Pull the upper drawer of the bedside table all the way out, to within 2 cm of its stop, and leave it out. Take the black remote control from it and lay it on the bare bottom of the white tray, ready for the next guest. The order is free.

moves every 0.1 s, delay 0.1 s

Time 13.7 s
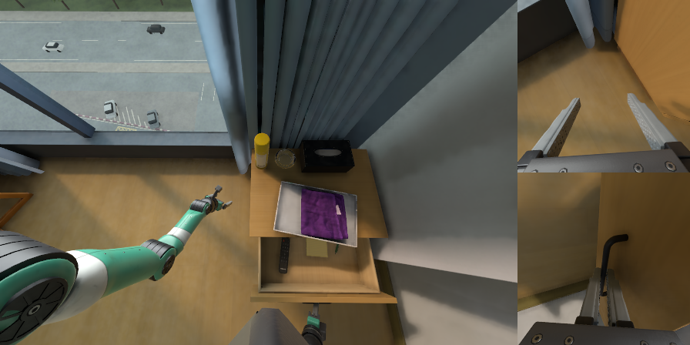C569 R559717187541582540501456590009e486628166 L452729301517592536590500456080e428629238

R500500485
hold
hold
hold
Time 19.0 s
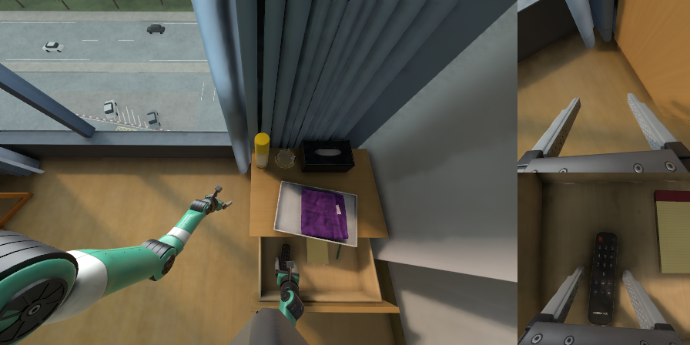C569 R529728226507591541599500483066e497629167 L452729301517592536590500456080e428629238

hold
R500500500500499500460
R500500500500500500460
R500500500500500500460
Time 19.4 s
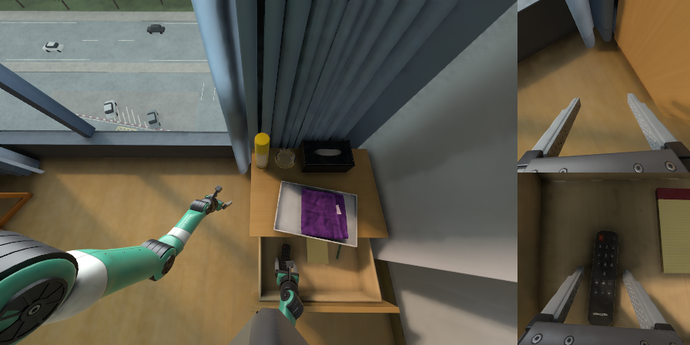C569 R529728226507591541599500484056e498629167 L452729301517592536590500456080e428629238

R500500500500500500460
R500500500500500500460
hold
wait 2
R500498500 L500498500
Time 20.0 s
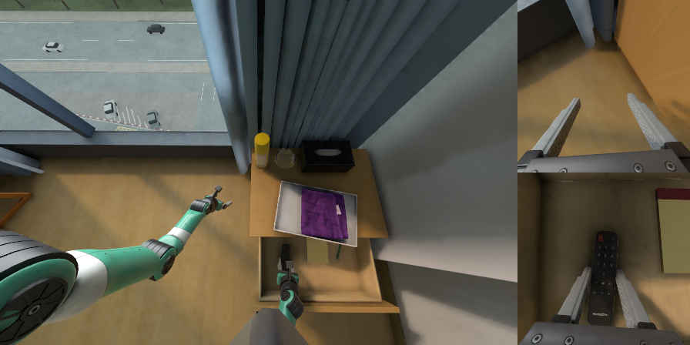C569 R529728226507591541599500484041e498629167 L452729301517592536590500456080e428629238

R500493500e500492500 L500492500e500492500
R500484500e501483501 L500484500e500483501
R500475500e500475500 L500475500e500475500
R500468500e497473497 L500468500e499473496
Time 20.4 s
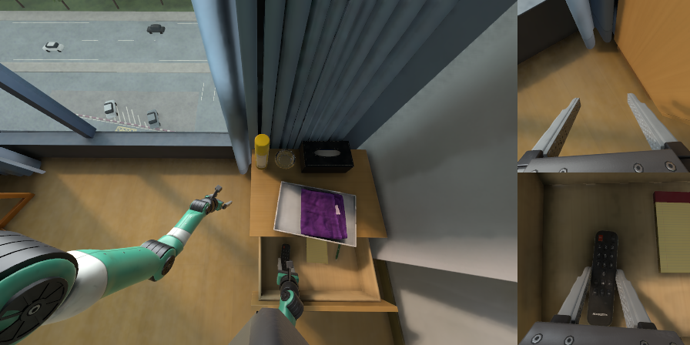C569 R529728226507591541599500484041e498629167 L452728301517592536590500456080e428629237

R500467500e497473496 L500468500e499473495
R500469499e497473497 L500470500e499473497
R500472499e499473499 L500472499e500473499
R500473500e500473500 L500473500e500473500
